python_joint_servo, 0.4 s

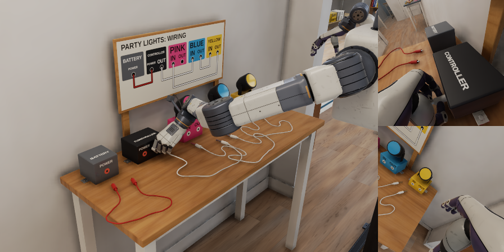R joints -10 60 48 130 72 -100 16, 374 -442 1111, 0 0 -100, 100 0 0, 96, tips 15 -12 123, 21 106 124, 4 106 125, -13 107 122, -28 104 102. L joints 61 33 -82 70 31 -85 143, 665 319 825, 37 -3 -93, 1 -100 4, 1, tips 15 -35 105, 19 -57 107, 6 -45 63, -10 -43 56, -22 -42 51. Torso joints 736. Base. Camera -232 1178 1519, 60 -68 -43, -75 -66 1
right.servo_j([-0.170, 1.042, 0.830, 2.270, 1.262, -1.753, 0.279])
right.gripper.move(0.096)
right.move_thumb(0.015, -0.012, 0.123)
right.move_index(0.021, 0.106, 0.124)
right.move_middle(0.004, 0.106, 0.125)
right.move_ring(-0.013, 0.107, 0.122)
right.move_little(-0.028, 0.104, 0.102)
left.servo_j([1.067, 0.577, -1.431, 1.221, 0.535, -1.492, 2.505])
left.gripper.move(0.001)
left.move_thumb(0.015, -0.035, 0.105)
left.move_index(0.019, -0.057, 0.107)
left.move_middle(0.006, -0.045, 0.063)
left.move_ring(-0.010, -0.043, 0.056)
left.move_little(-0.022, -0.042, 0.051)
torso.move(0.736)
base.move(0.000, 0.000, 0.000)

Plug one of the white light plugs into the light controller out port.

right.servo_j([-0.170, 1.041, 0.832, 2.271, 1.262, -1.754, 0.278])
left.servo_j([1.060, 0.613, -1.435, 1.280, 0.524, -1.480, 2.491])
left.gripper.move(0.000)
left.move_thumb(0.019, -0.045, 0.100)
left.move_index(0.022, -0.043, 0.100)
left.move_ring(-0.010, -0.044, 0.055)
left.move_little(-0.021, -0.042, 0.050)
